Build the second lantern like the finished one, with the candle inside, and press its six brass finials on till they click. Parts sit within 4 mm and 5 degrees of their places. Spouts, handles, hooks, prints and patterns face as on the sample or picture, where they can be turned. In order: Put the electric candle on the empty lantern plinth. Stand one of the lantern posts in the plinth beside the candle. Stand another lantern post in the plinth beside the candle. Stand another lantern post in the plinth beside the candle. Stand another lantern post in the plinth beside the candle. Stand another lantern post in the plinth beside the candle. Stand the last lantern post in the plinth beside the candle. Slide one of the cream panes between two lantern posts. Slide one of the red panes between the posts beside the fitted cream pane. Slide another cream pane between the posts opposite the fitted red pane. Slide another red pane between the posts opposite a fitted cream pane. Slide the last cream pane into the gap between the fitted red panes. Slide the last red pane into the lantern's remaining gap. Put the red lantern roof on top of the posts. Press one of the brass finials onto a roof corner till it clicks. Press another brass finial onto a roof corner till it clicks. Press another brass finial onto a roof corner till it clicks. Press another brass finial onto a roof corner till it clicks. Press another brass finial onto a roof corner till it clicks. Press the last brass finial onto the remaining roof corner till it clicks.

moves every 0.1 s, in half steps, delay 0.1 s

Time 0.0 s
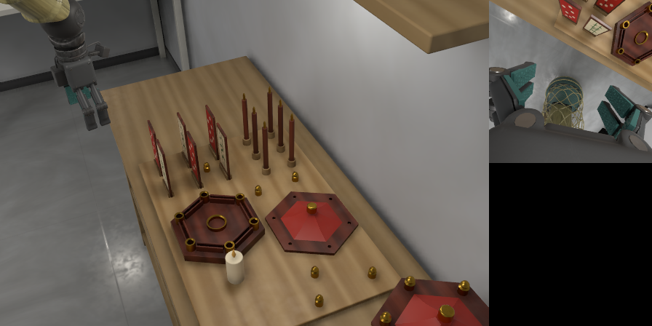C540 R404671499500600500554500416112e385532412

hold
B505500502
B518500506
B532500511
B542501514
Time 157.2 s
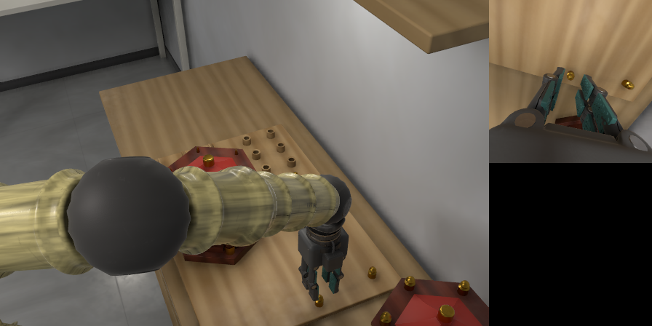C540 R528722418500600500592500539027e469593341

R499532502
R499540502e512524512
R498536499e510524506
R498526499500500500500
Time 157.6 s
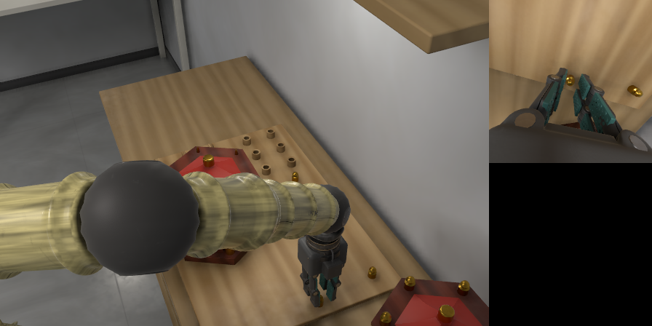C540 R528730418500600500592500539024e471597343

R499514502
hold
hold
R498500499500500500476
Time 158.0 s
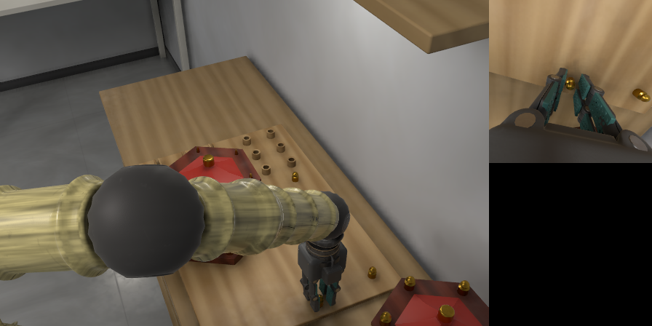C540 R528732419500600500592500539024e472598344

R498500499
hold
R499498502
R499496502
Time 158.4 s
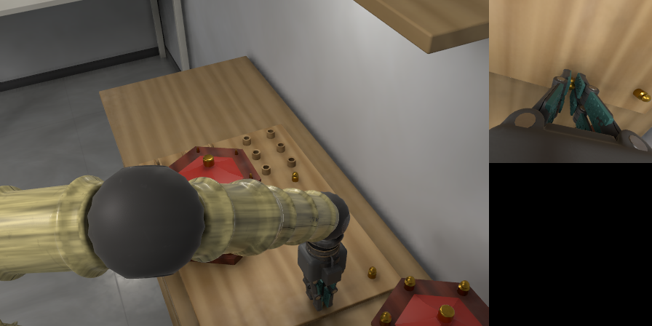C540 R528732418500600500592500539010e472598344

R499486502
R496474502
R485452510500496500500
R474432519500492500500
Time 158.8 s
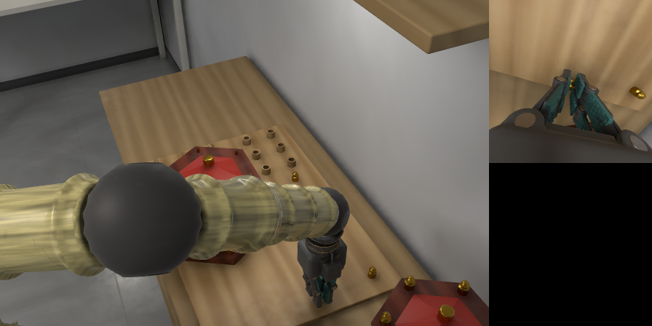C540 R527727419500600500592500540010e470595342

R462416528500488500500e479456485
R454410533499486502500e477454484
R448410536499484502500e477454488
R446412540499482502500e476454493
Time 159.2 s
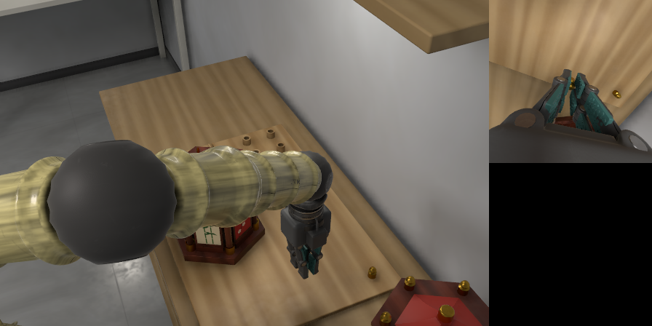C540 R517708426500600500587499549010e465584339

R442416542499482502500e477456495
R438420544500480500500e477456500
R432428547500478500500e480460506
R427436552499478502500e484464511
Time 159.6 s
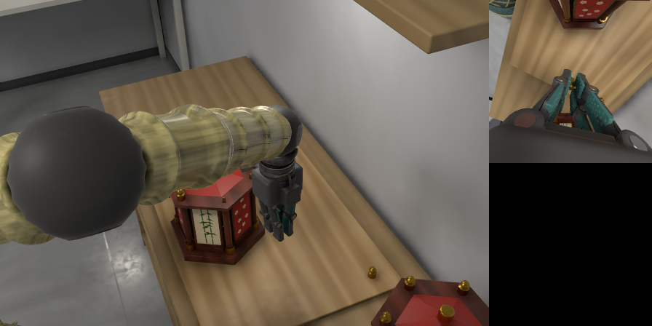C540 R504691435501600500579499562010e460575339

R424446557499476502500e486466519
R422458556499476502500e488470523
R428468550500478500500
R441474544502482501500
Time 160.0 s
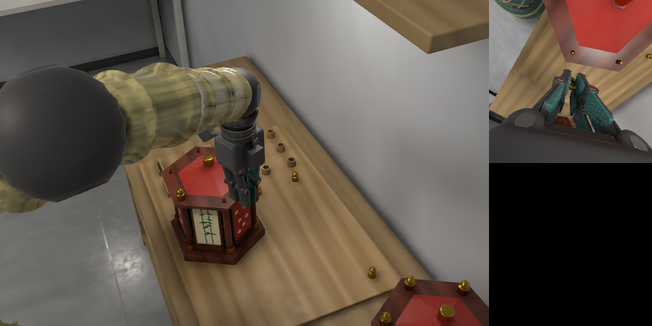C540 R487681446501600499567500574010e457567344

R458486531501486503500
R474498519501490503500
R487510511
R495516504
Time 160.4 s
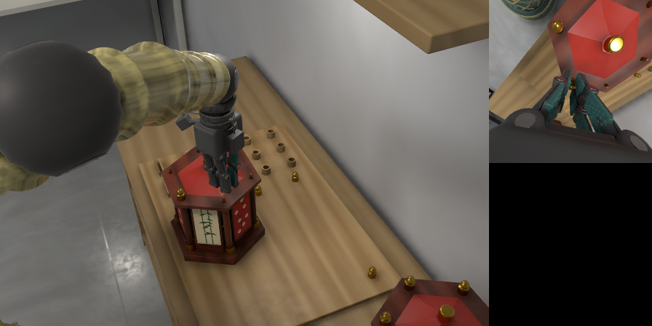C540 R481680451500600500561500579010e457566347

R498512499
hold
hold
hold
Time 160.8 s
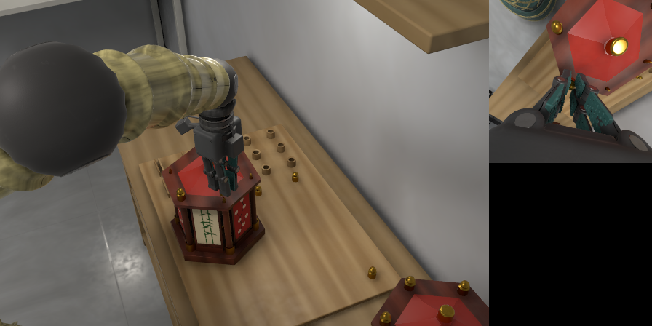C540 R481682451500600500561500579010e457566348

R499500502
hold
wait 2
R498502499499500497500
R498506499
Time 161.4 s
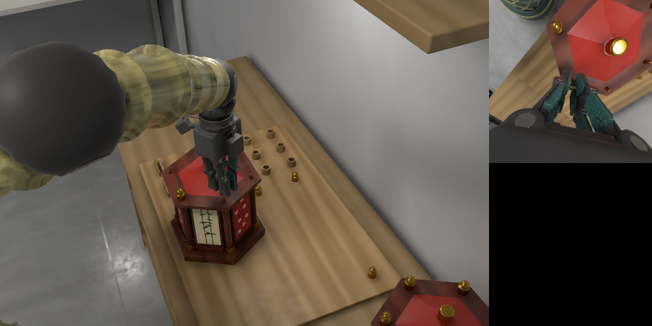C540 R481682450501600500561500579010e457566348

R497510501e505508499
R497514501e507510500
R500516500
R500514500
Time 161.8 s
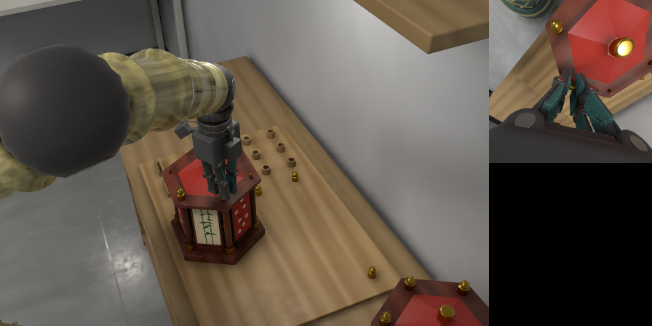C540 R480685450501600499561500579010e458567349

R499508502
hold
hold
R500510500
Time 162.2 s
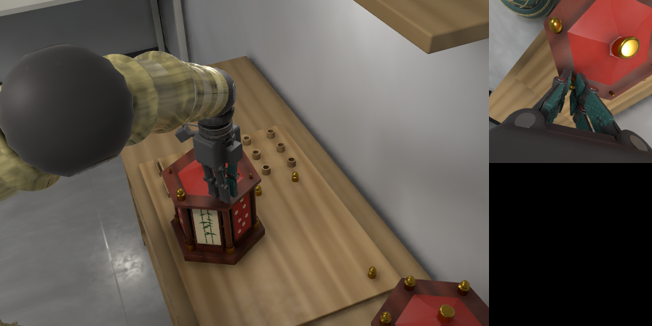C540 R480686450501600500561500579010e459568349

R500522500
R499526502
R500534500
R501538498
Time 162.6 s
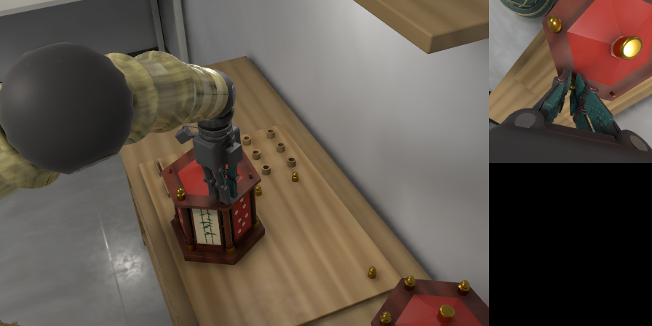C540 R480688451502600500561499579010e459568350

hold
R501526498
R501514498
R501504498
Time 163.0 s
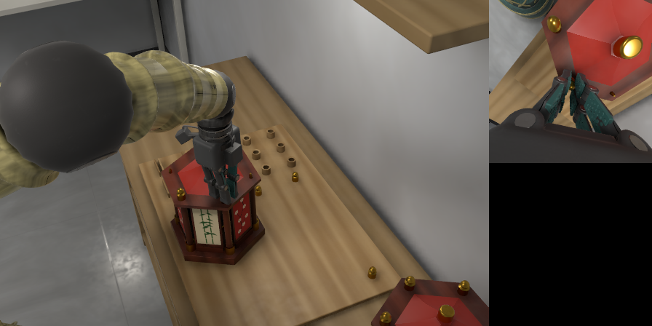C540 R481688451501600500561499579010e459568350

R499496497e501504494
R498494499
hold
R499492502
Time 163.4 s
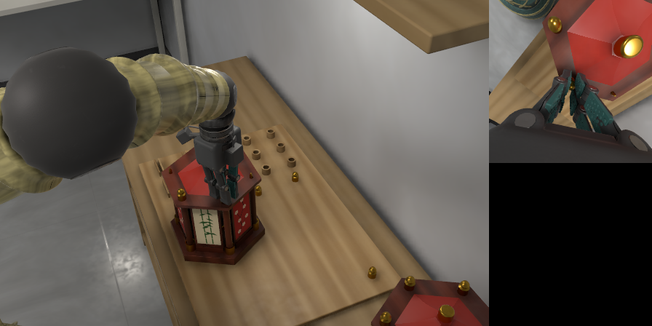C540 R481688451501600500561500579010e459568349

hold
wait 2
R498502499
R497508501
R497510501
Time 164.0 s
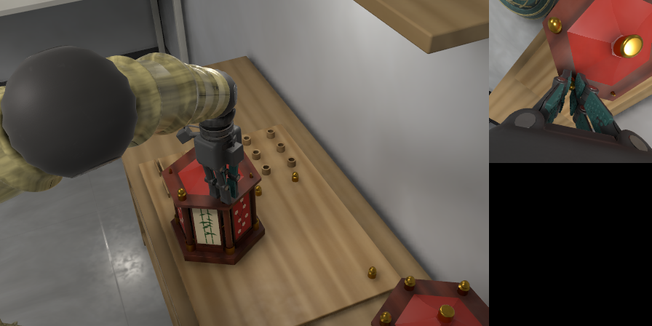C540 R481687451501600500561499579010e459568350

R500512500500500500518
hold
hold
hold
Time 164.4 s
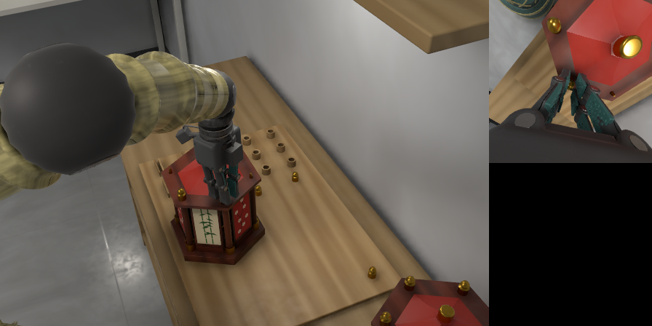C540 R481688451501600500561499579029e459568350

R500498500
R497486501
R497474501
R502456501
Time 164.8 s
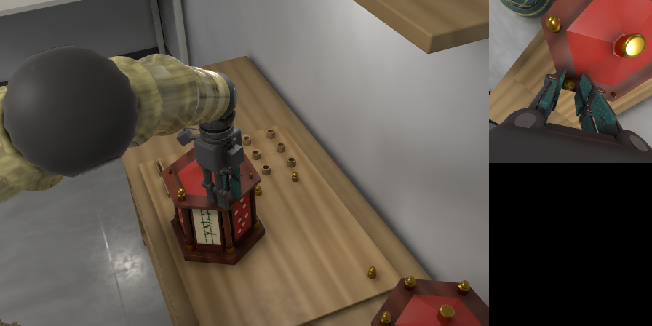C540 R481687451501600500561499579028e459567349

R507440500500500500504e485486479
R521446496e490494478
R537466492
R559498487
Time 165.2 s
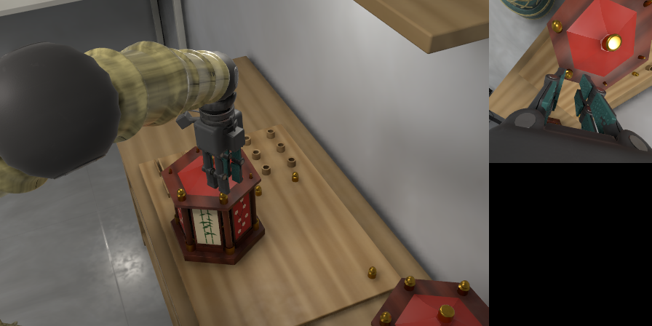C540 R484676450501600500561499579028e456566345

R578524484
R588542483
R590552482e530546511
R590554482500500500500e532550510
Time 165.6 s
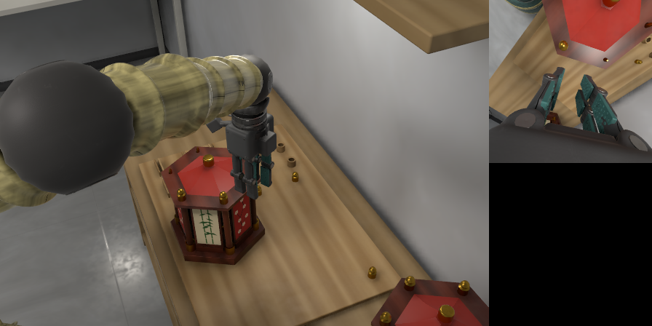C540 R501682447501600500561500579032e462573346

R590554482e529548513
R591554480e527548517
R591554480e527548521
R590554482e528550524
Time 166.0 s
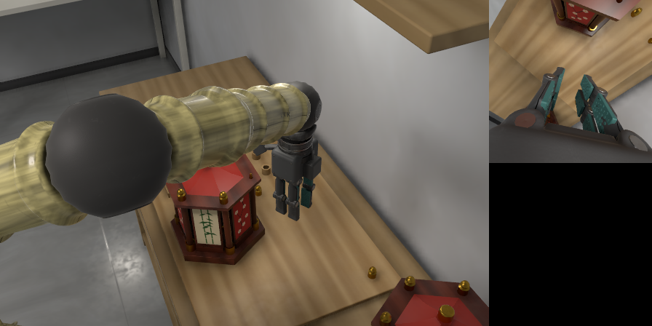C540 R521694443500600500561500579032e468584350

R590554482e527552525
R590554482e526554527
R590554482e525556532
R588552483499498497500e524558533
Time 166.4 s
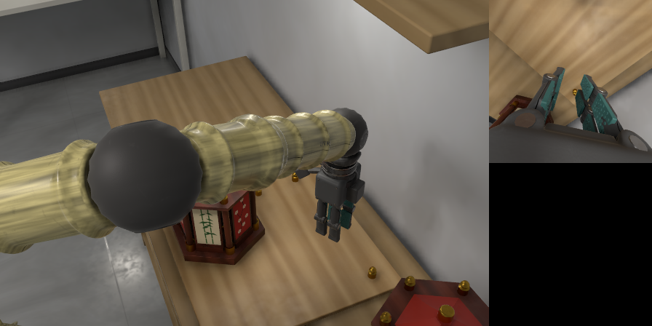C540 R541705439500600500561500579032e474596356

R581552486
R563552489
R539550493501500498500
R517536499
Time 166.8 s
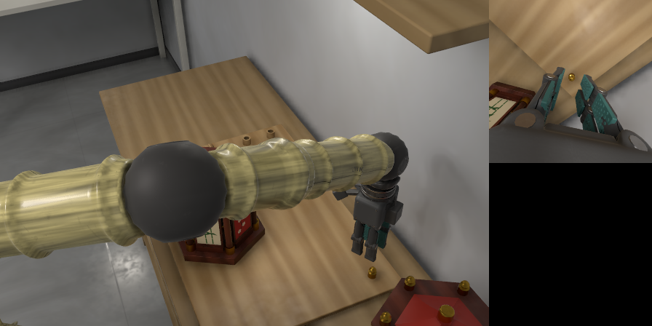C540 R557717436499600500560501580032e478608363

R504524500
R499510502
hold
hold
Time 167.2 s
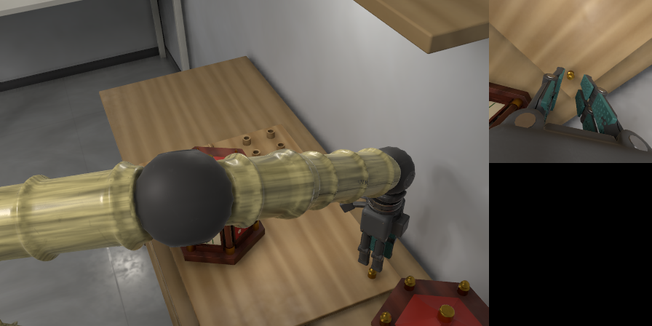C540 R558722436500600500560500580032e478610364

hold
hold
R499508502500500500492
R499520502
R497534501
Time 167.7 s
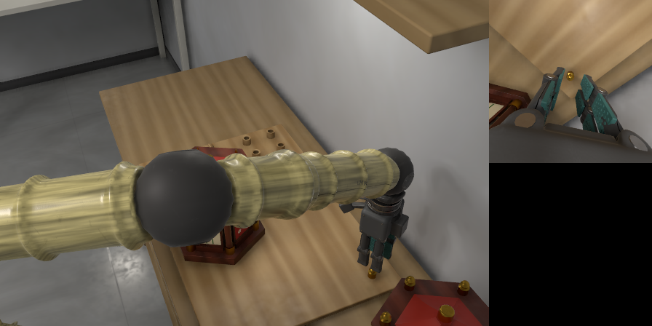C540 R558724436500600500560500580024e478611364

R499540502
R499536502
R497526501
R498512499
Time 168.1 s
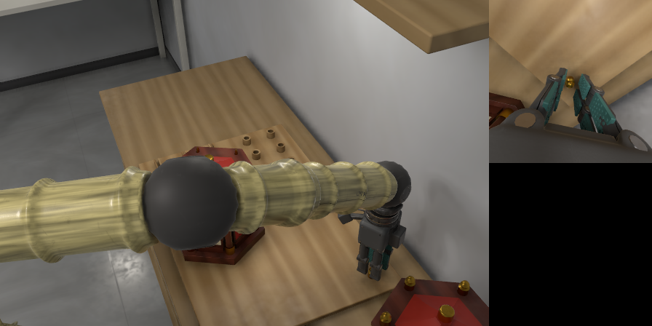C540 R558732436500600500560500580024e479615366

R498504499
hold
R499500502500500500476
hold
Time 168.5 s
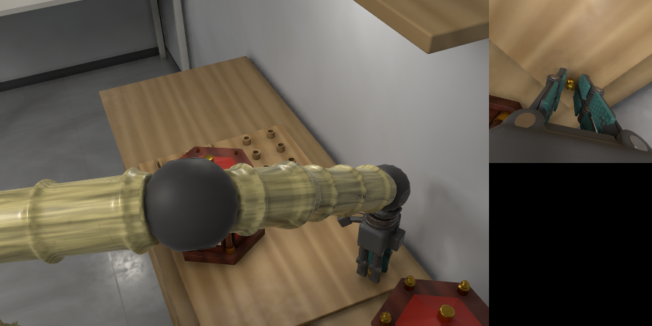C540 R558732436500600500560500580020e479615367

hold
hold
R499496502
R497488501
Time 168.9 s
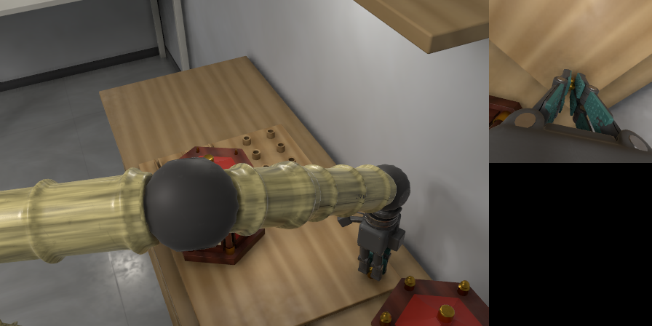C540 R558732436500600500560500580010e479615367

R493474503498502499500e496486488
R479454511500504500500
R464438520500508500500
R448428527500510500500
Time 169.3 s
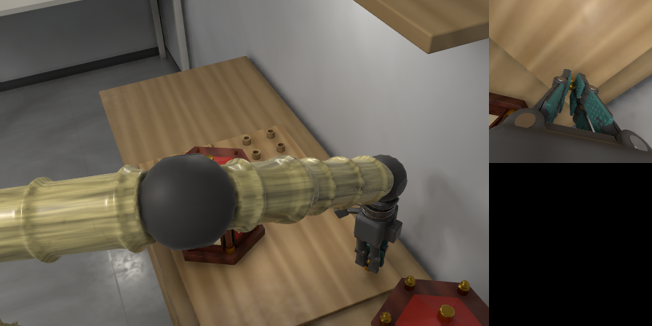C540 R554724438501600500563499578010e478608364

R437422534499512502500
R434420535499514502500
R434420535499514502500e478438489
R432422536499514502500
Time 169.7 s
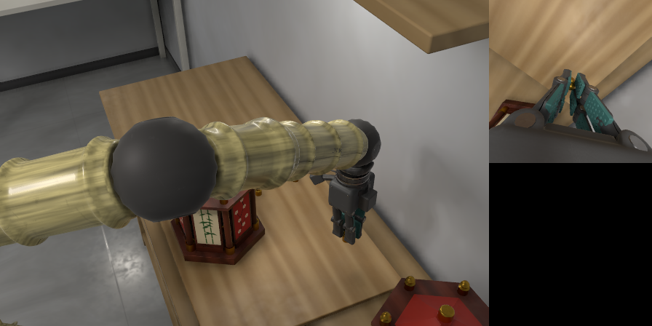C540 R540707445501600500570499571010e473594361

R429424536499516502500
R425428539499516502500
R421434541500516500500
R418444544500518500500e476448509
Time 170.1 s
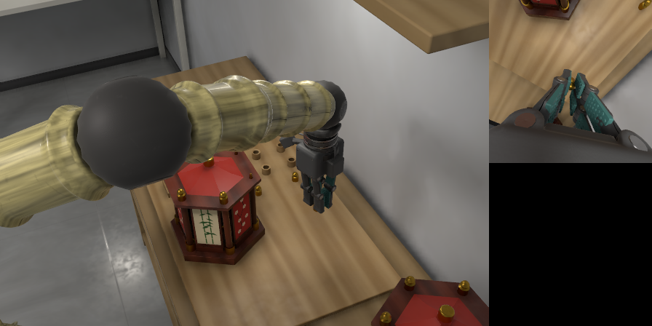C540 R524692453501600500578499562010e467580361

R414452546499520502500e477454512
R413460548499520502500
R413464548499518502500
R421468541501516503500
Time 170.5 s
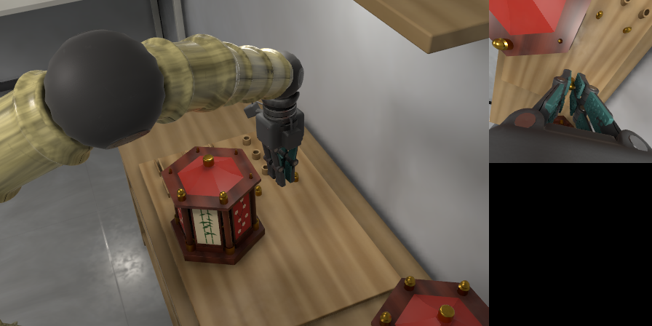C540 R506683462501600499586499550010e462569365

R435474533502514501500
R455488524500510500500
R472500516499506502500e497494510
R485512510
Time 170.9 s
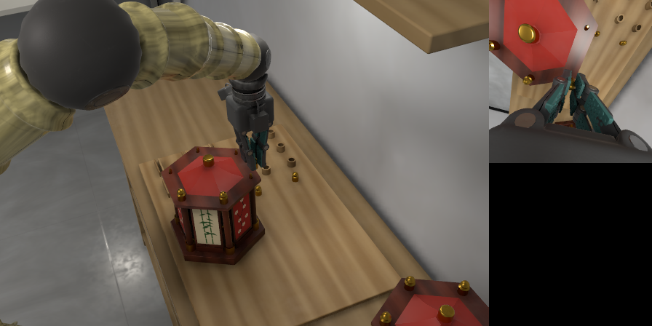C540 R495679468501600499590500543010e458563369

R495518501
R500512500
hold
R499498502501500498500
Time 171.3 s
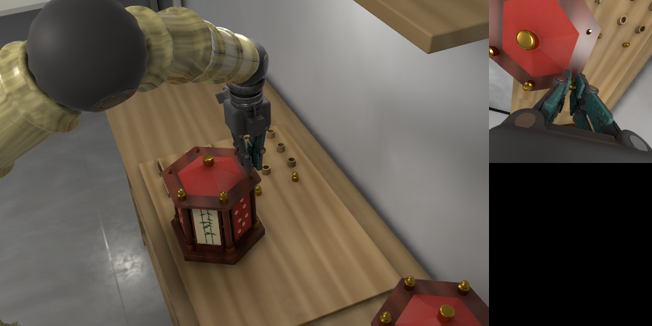C540 R494682468500600499590500543010e459565370

hold
hold
R500500500
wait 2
R500502500
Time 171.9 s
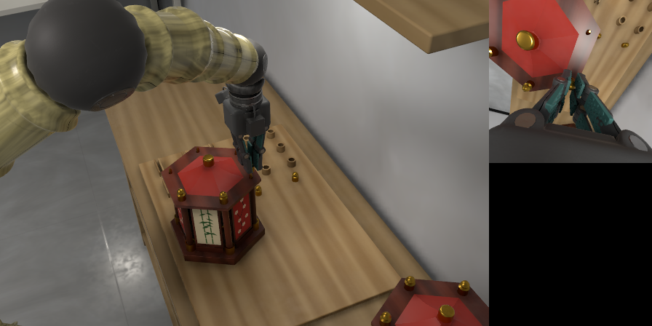C540 R494682468501600500590500543010e459564370

R500506500
R500510500
R500514500
R499516502
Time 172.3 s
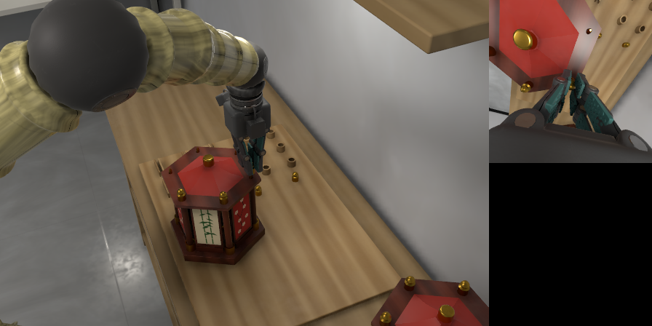C540 R494684468501600500590500543010e460565370

R499514502
R499508502
hold
hold
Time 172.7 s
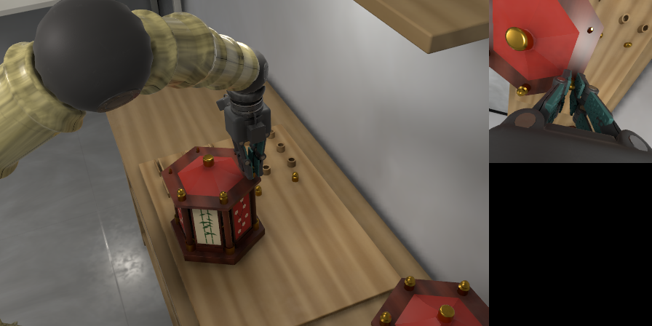C540 R494686468501600500590500543010e460566371

R498510499
R500522500
R500526500
R500532500499500502500
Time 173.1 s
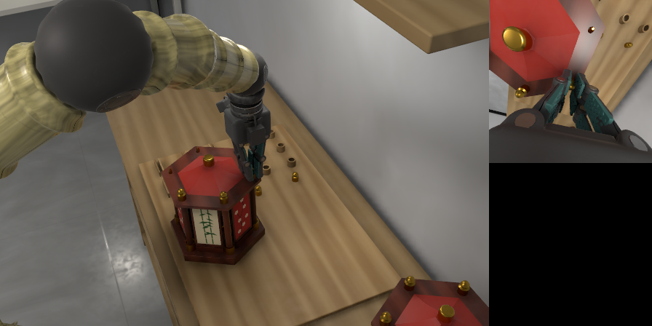C540 R494688468501600500590499543010e461566372

R498536499
R499536497
R500526496
R500514496e505510496
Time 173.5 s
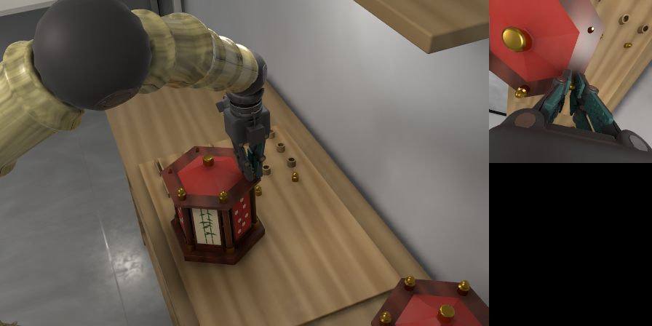C540 R494688469501600500590499543010e461566372

R499504497e503506495
R499496497
R498494499
R499492502
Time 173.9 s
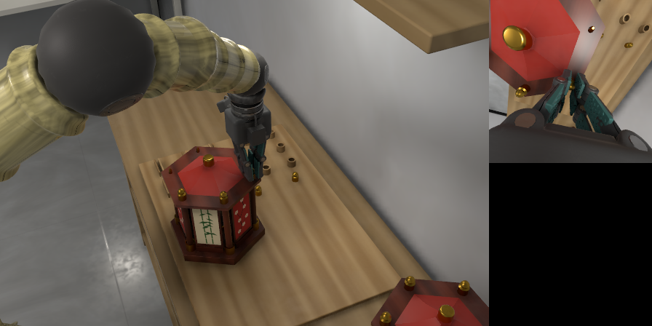C540 R494687468500600500590500543010e461567371

hold
hold
hold
R498502499
R498508499
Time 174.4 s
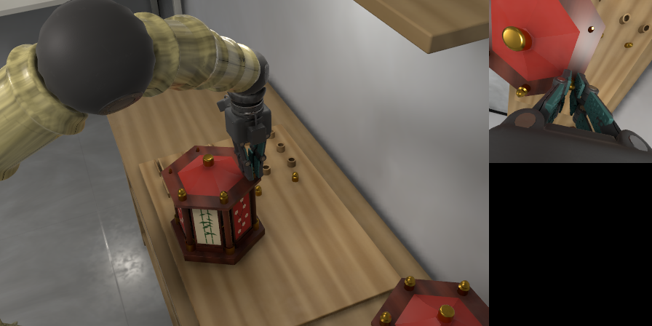C540 R495687468500600500590500543010e461567371

R500508500
R500510500500500500518
hold
R498510499
